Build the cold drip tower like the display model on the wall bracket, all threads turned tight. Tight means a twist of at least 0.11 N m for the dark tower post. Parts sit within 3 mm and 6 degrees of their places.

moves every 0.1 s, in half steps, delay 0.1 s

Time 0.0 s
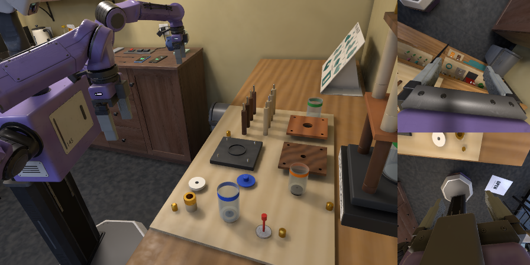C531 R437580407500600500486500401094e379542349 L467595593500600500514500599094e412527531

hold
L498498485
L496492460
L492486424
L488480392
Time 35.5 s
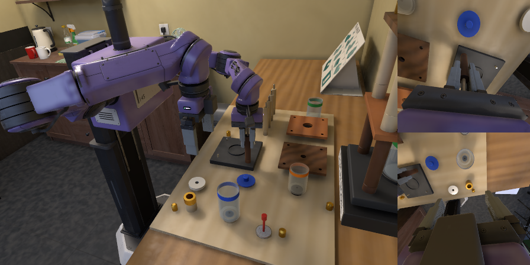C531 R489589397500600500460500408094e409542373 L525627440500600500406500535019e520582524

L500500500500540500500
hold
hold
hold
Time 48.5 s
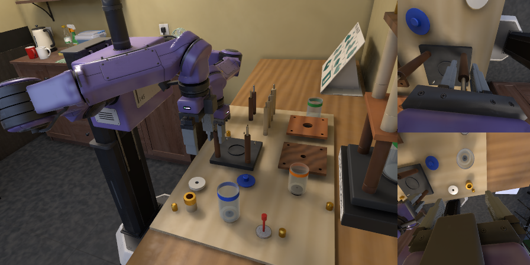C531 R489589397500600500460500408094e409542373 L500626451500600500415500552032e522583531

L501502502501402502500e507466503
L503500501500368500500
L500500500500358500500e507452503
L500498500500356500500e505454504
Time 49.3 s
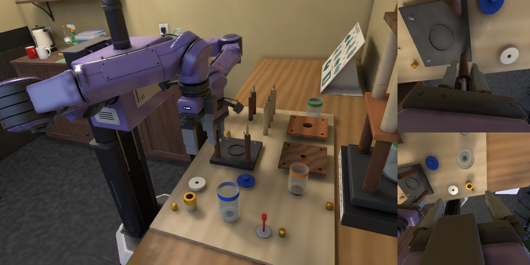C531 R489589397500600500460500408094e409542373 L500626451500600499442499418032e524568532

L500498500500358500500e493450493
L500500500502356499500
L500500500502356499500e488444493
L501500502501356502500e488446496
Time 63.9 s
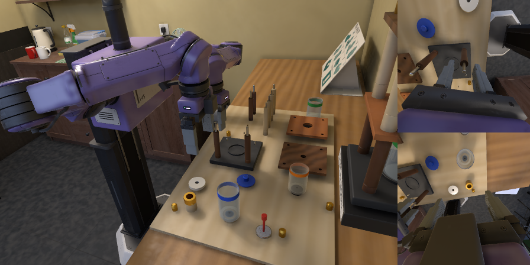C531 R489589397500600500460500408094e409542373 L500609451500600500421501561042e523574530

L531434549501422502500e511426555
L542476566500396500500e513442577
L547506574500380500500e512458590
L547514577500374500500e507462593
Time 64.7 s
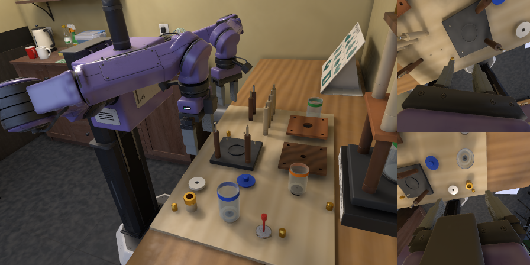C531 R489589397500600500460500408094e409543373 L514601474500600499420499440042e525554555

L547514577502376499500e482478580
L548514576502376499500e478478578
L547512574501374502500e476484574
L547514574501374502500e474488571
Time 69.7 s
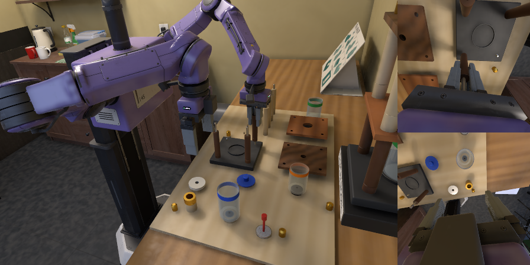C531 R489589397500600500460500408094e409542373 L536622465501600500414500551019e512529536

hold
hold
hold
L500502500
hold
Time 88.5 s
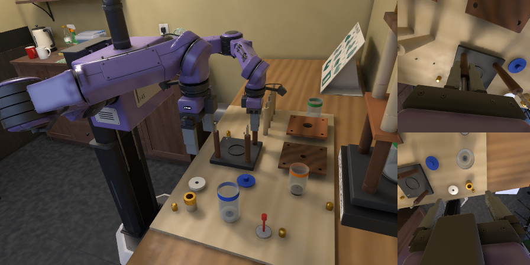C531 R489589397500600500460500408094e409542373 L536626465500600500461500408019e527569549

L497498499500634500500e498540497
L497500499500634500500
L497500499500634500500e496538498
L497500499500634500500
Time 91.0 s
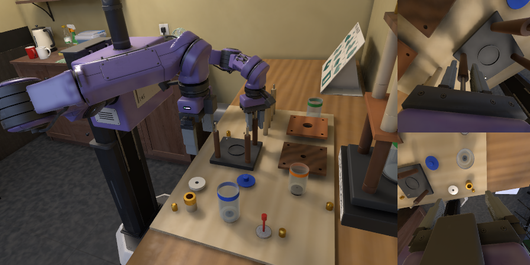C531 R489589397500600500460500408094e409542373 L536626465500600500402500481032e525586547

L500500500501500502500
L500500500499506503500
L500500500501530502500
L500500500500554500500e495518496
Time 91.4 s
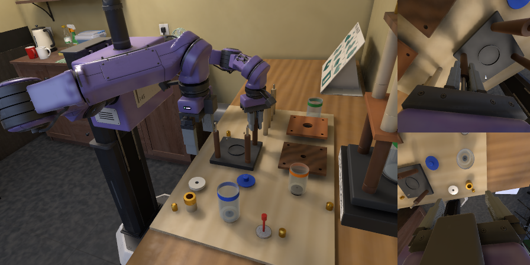C531 R489589398500600500460500408094e409542373 L536626465500600500402500481019e525586547

L500500500500550500500
hold
hold
hold
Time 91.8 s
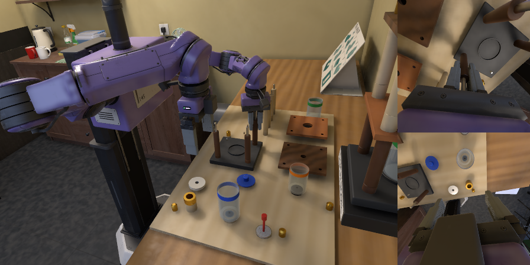C531 R489589397500600500460500408094e409542373 L536626465500600500400500507019e524588547

L500500500500502500523
hold
hold
hold
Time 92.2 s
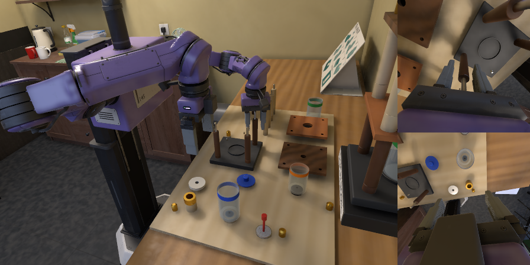C531 R489589397500600500460500408094e409542373 L536626465500600500400500508042e524588547

L500496500
L500476500
L500448500
L500412500
L500386504500496500500e512424492
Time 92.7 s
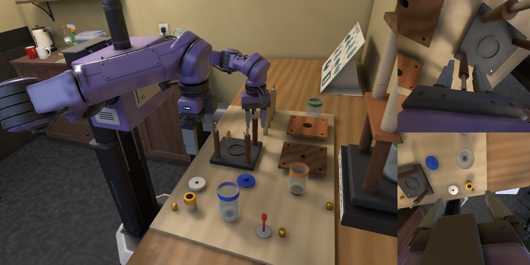C531 R489589397500600500460500408094e409542373 L536622465500600500400500508042e525585547

L504378517500480500500
L507390533500458500500
L512432559501426502500
L516476580501400502500e500452585
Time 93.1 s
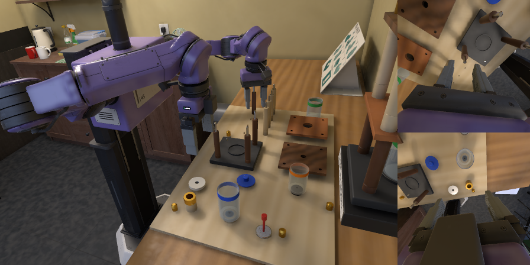C531 R489589397500600500460500408094e409542373 L537602468500600500400500497042e527571548

L519508592501382502500e495470596
L519518597500376500500e489478597
L519520597500376500500e482482599
L518516595501376502500e477484595
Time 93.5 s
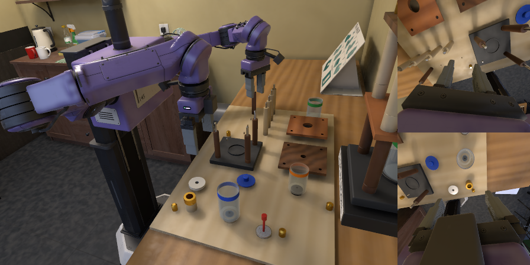C531 R489589398500600500460500408094e409543373 L539600483500600500424500435042e526563564

L518516595501376502500e473484588
L518518595501376502500e468486584
L518518595503378501500e464492582
L518518595503378501500
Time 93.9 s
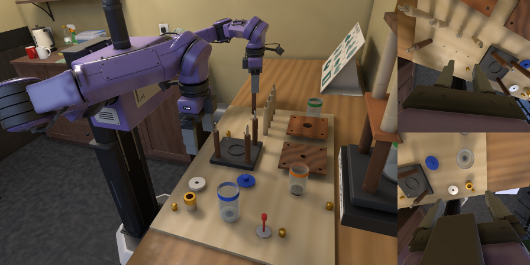C531 R489589397500600500460500408094e409542373 L543603501500600499492499400042e521560581

L518516595501376502500
L518516595500376500500
L520516594500378500500
L518516591503384501500e457516558
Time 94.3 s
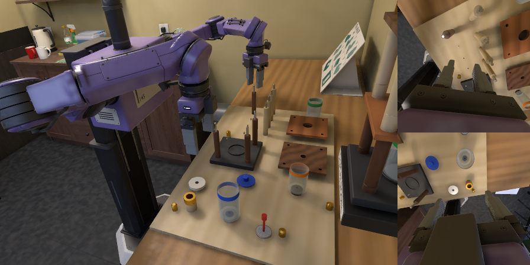C531 R489589397500600500460500408094e409542373 L546606518500600499565500424042e513560595

L515514576503402501500e464516544
L509510556501426502500
L506506532501458502500
hold
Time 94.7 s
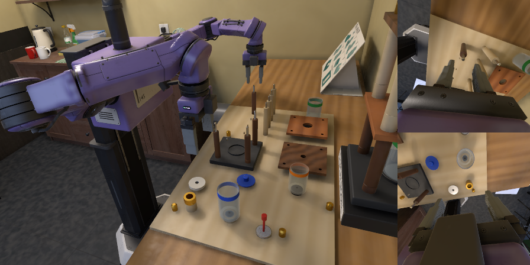C531 R489589398500600500460500408094e409542373 L548609532500600499597500477042e505562604

L501500502502496499500
hold
hold
L498524501
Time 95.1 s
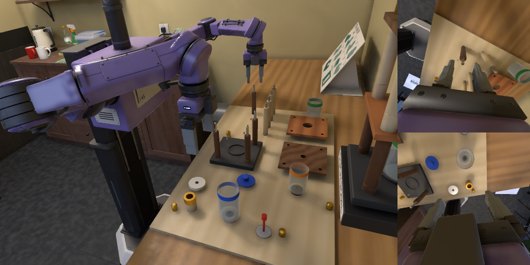C531 R489589397500600500460500408094e409542373 L549609534500600500599500485042e505562605

L496550500
L496580500
L498592501
L498590501
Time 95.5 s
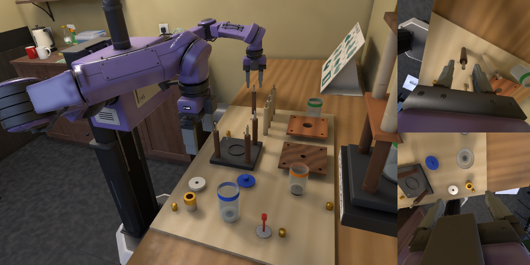C531 R489589397500600500460500408094e409542373 L548617534500600500599500485042e504564606

L500574500
L500544500
hold
L500504500
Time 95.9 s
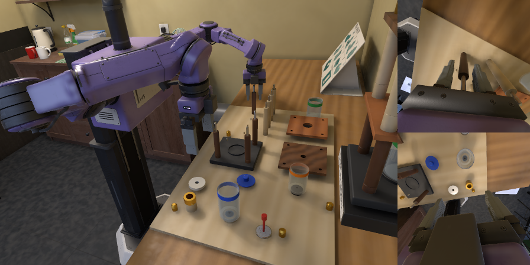C531 R489589398500600500460500408094e409542373 L548631534500600500599500485042e505566605

hold
hold
L500500500500500500460
L500498500500500500460
L500498500500500500462
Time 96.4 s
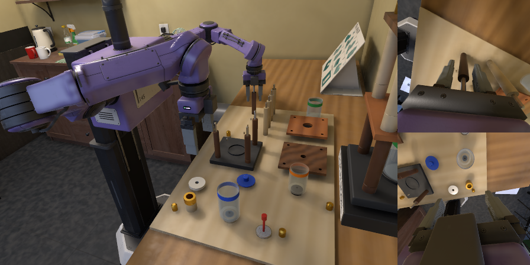C531 R489589397500600500460500408094e409542373 L548631534500600500599500485038e505567605

hold
L500488500500488500500
L500466500500466500500
L489450483500436500500
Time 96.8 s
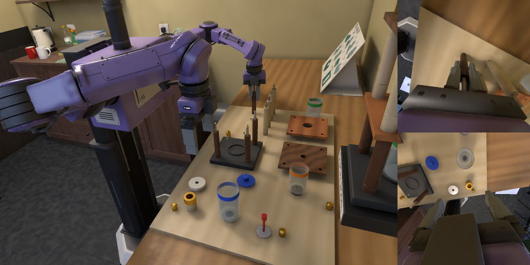C531 R489589398500600500460500408094e409542373 L548631534500600500599500486019e505566605

L469448456500406500500e515484483
L450460425500386500500
L437474405500376500500
L431484395500374500500
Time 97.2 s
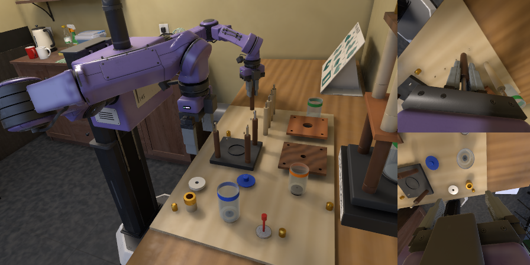C531 R489589398500600500460500408094e409542373 L544622527500600500593500537019e507563603

L428490391500372500500e548456422
L427490392498372501500e544454413
L427490392498372501500e539448404
L428488391498372501500e530440395
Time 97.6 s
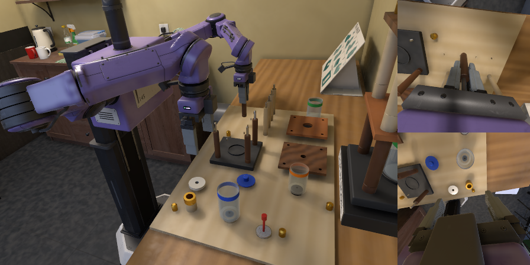C531 R489589397500600500460500408094e409542373 L530620506501600501530499596019e518553585

L427488390498372501500e521434384
L428492391497374499500e508430379
L428496394499374498500e484404370
L442506416499386498500e460394378
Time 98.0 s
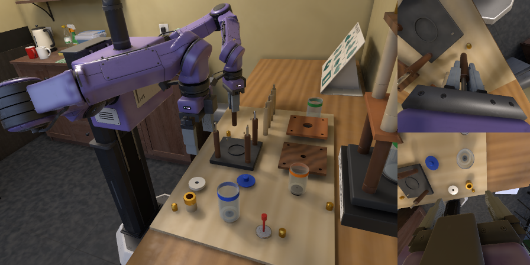C531 R489589397500600500460500408094e409542373 L519618488500600501462499592019e520544569

L463522445497408499500e442394397
L486526474497438499500e445420428
Le464454462
hold
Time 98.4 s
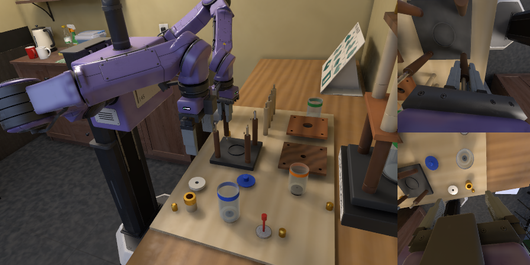C531 R489589397500600500460500408094e409542373 L511621476500600501416500555019e513526550

hold
hold
L500500500
hold
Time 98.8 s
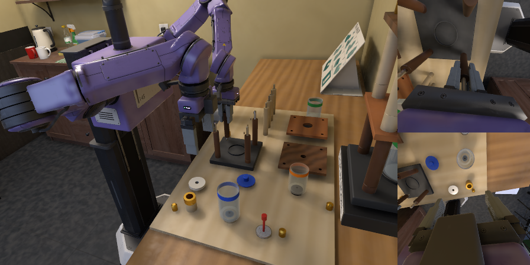C531 R489589398500600500460500408094e409542373 L511622476500600500414500551019e511524548

L498502501e494492494
Le489488490
L498504501
L500506500e488488489
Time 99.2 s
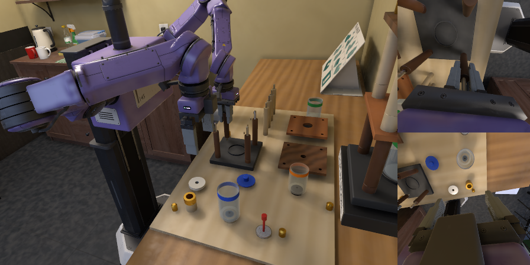C531 R489589397500600500460500408094e409542373 L511622476500600500414500551019e510523547

L500508500e487488487
L500510500e487488487
L500510500e490492488
L500510500e491492487
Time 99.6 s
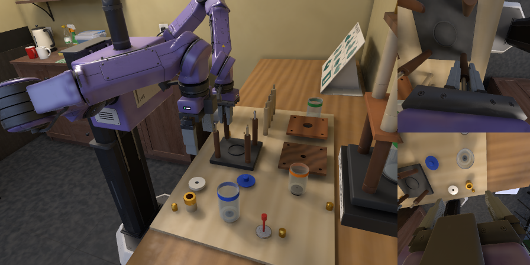C531 R489589397500600500460500408094e409542373 L511624476500600501414500551019e508521545

L500510500e491492487
L500510500e492494488
hold
hold
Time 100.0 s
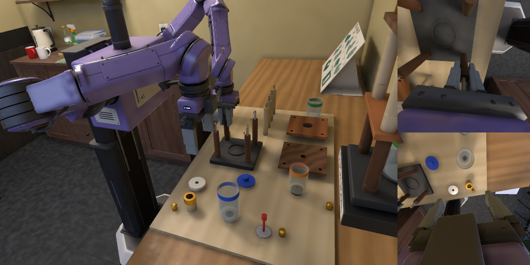C531 R489589397500600500460500408094e409542373 L511626476500600501414500551019e506519543

hold
L500500500498548501500e505504504
L500500500498598501500
L500500500498634501500e538538530
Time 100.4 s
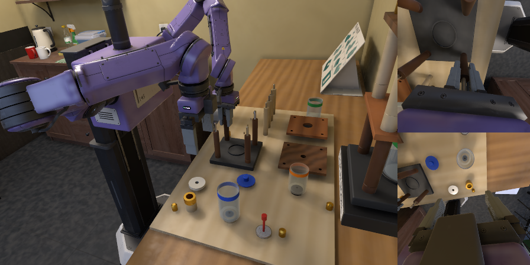C531 R489589398500600500460500408094e409542373 L511626476500600500417500556019e506519543

L500500500498642501500e550554537
L500500500499644503500
L500500500499644503500e545560533
L500500500500644500500e540562529
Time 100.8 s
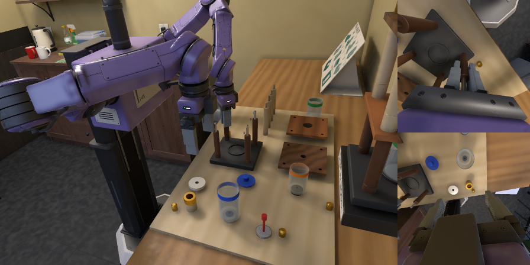C531 R489589397500600500460500408094e409542373 L511626476500600500489500599019e513527548

L500500500500642500500
L500500500498642501500e529556524
L500500500500642500500e527556521
L500500500500644500500
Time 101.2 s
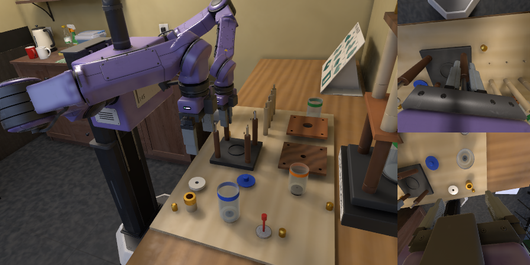C531 R489589397500600500460500408094e409542373 L511626476500600500571500571019e519537553

L502500499500644500500e521554515
L502500499500644500500
L502500499500644500500e515552509
L502500499500644500500
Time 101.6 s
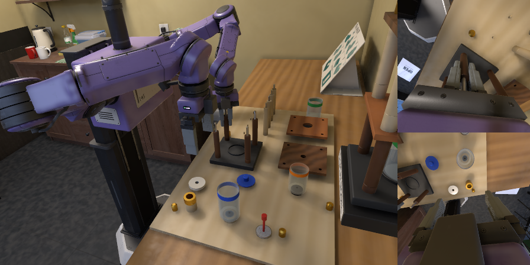C531 R489589397500600500460500408094e409542373 L511626476500600500599500488019e523546556

L502500499500642500500e512550507
L501500497500642500500
L501500497500642500500e510552508
L499500498500644500500
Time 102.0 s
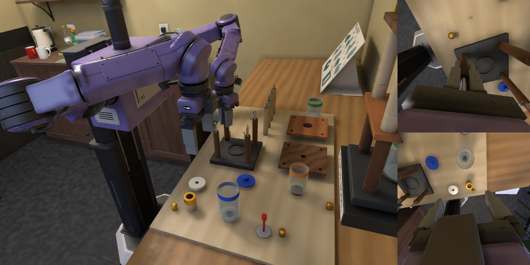C531 R489589398500600500460500408094e409542373 L511626476500600500553500415019e525555558

L499500498498644501500e505548504
L499500498498644501500
L499500498500644500500e504550502
L499500498500644500500
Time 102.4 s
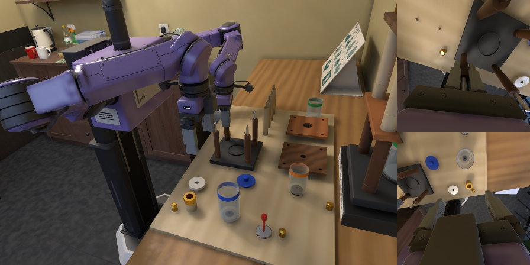C531 R489589398500600500460500408094e409543373 L511626476500600500466500406019e527563559

L499500498500644500500e501546502
L499500498500644500500
L499500498500644500500e498546501
L499500498500644500500e496554498
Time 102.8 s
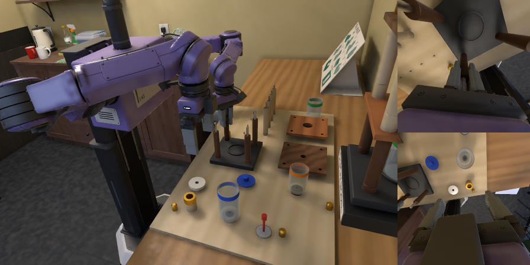C531 R489589398500600500460500408094e409542373 L511626476500600500405500468019e527571559

L499500498500634500500e494558494
L500500500500594500500
hold
hold
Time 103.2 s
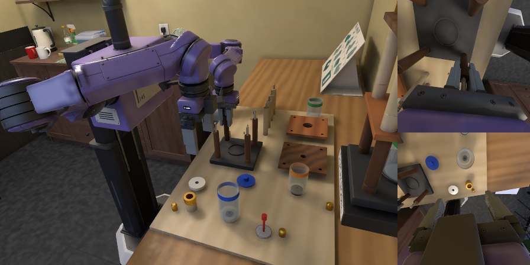C531 R489589398500600500460500408094e409542373 L511626476500600500411500546019e526580558

hold
hold
L499500498499500503513
L499498498499492503500
L499498498501450502500
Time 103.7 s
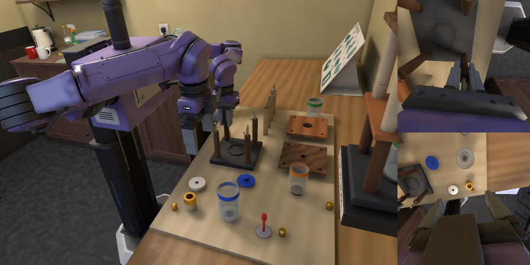C531 R489589397500600500460500408094e409542373 L511626476500600500414500551020e526581558

L500500500500404500500e504468502
L500500500500370500500e504460502
L498500501500360500500e503460505
L500498500500356500500e502460499
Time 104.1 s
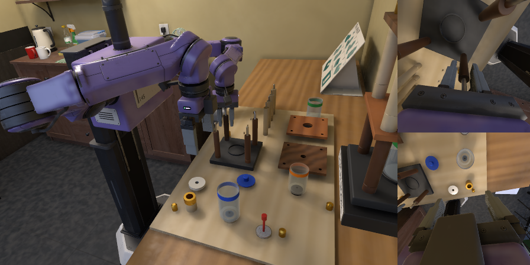C531 R489589397500600500460500408094e409542373 L511626476499600500400499506032e526576559

L500500500502356499500
L500500500500356500500e500456500
L500500500500358500500
L498500501500358500500e498460501
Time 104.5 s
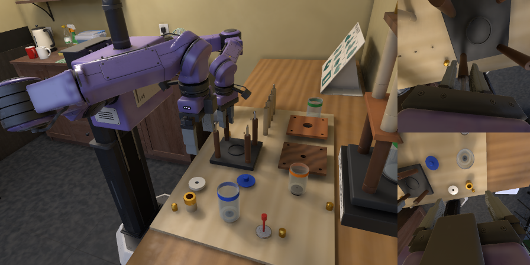C531 R489589397500600500460500408094e409542373 L511626476500600500433500425032e527568559

L500498500501356502500
L500500500501356502500e496460498
L501498502501356502500
L500500500502358499500e494458494
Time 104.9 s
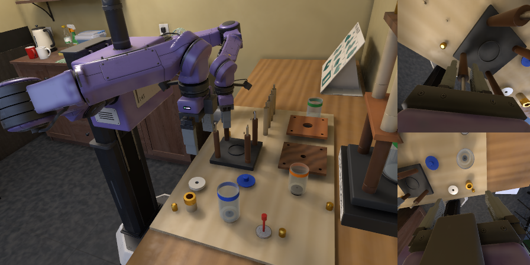C531 R489589397500600500460500408094e409542373 L511626476499600500517500401032e526560558

L500498500502358499500
L500500500502358499500e491458489
L500498500501356502500
L500500500501356502500e487454491
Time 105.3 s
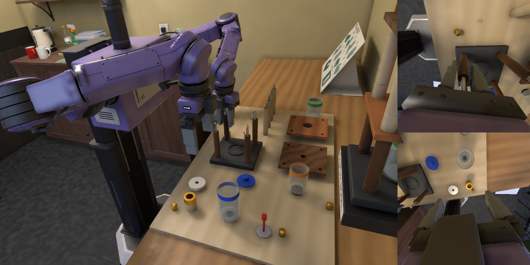C531 R489589397500600500460500408094e409542373 L511626476500600500587500452032e525552557

L500498500500356500500
L498500501500358500500e483452487
L498500501500358500500
L500500500501358502500e478454483
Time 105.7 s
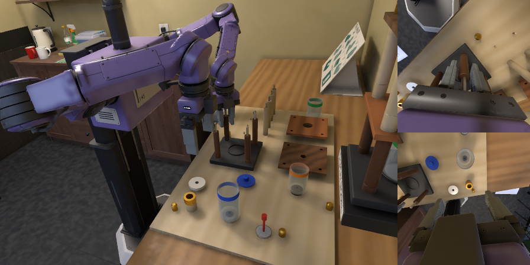C531 R489589397500600500460500408094e409542373 L511626476500600500592500539032e522542555

L500498500501356502500e475450480
L500498500502356499500
L500498500502356499500e468446475
L500500500502358499500
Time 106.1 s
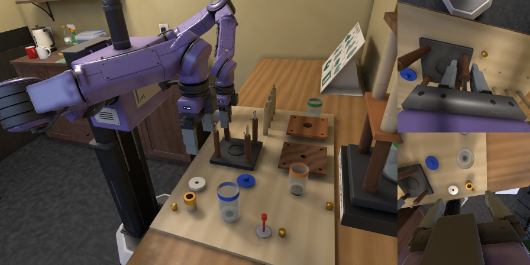C531 R489589397500600500460500408094e409542373 L511626476499600500527500596032e517533551

L500500500500358500500e461450473
L501500502500358500500
L498500501500366500500e423428447
L501498502500406500500
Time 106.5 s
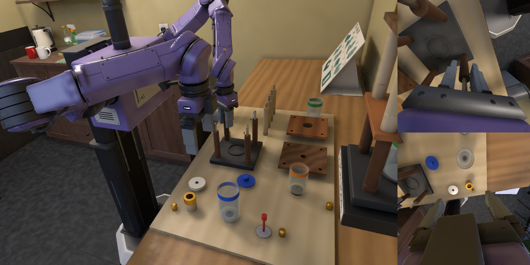C531 R489589397500600500460500408094e409542373 L511626476500600500442500581032e510523545

Le456466469
L500498500500488500500
hold
hold
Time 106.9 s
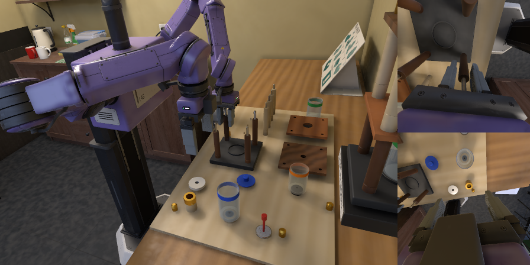C531 R489589397500600500460500408094e409542373 L511625476500600500414500551032e501515539

L500500500500500500468
L500500500500508500500e492496495
L501502502500550500500e505504504
L501502502500598500500
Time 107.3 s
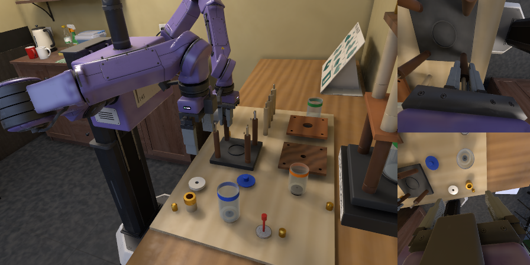C531 R489589398500600500460500408094e409542373 L511626476500600500414500551019e501515539

L500502500500632500500e550538537
L500502500500642500500
L500502500498644501500e558556543
L500502500498644501500
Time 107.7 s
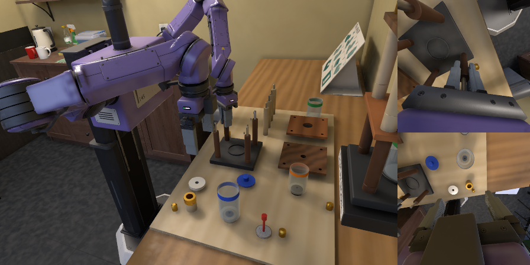C531 R489589397500600500460500408094e409542373 L511626476500600500468500595019e507520543

L500502500499644503500e550562537
L500502500501644502500e545562533
L500502500500644500500
L500502500500644500500e535558525
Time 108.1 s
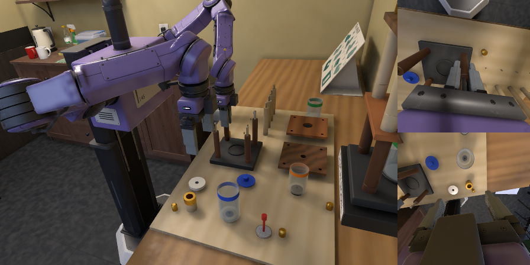C531 R489589397500600500460500408094e409543373 L511626476500600500554500584019e515530550

L500502500500642500500
L500502500500642500500e527558521
L500502500500644500500
L500502500500644500500e521556515
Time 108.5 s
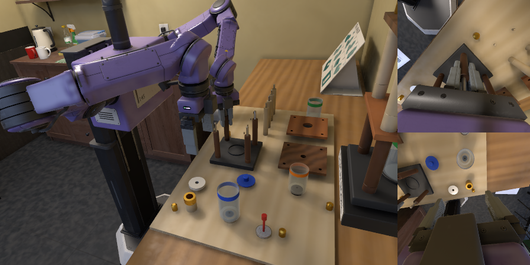C531 R489589397500600500460500408094e409542373 L511626476500600500599500510019e521540554

L500502500500644500500
L500502500500644500500e516554511
L500502500500644500500
L500502500500644500500e512552511
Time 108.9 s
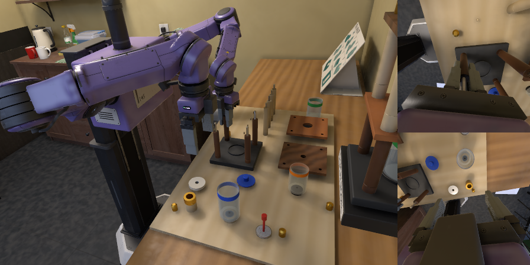C531 R489589397500600500460500408094e409542373 L511626476500600500570500428019e524549556

L500502500500642500500
L500502500501642502500e509548511
L500502500501644502500
L500502500500644500500e506548506
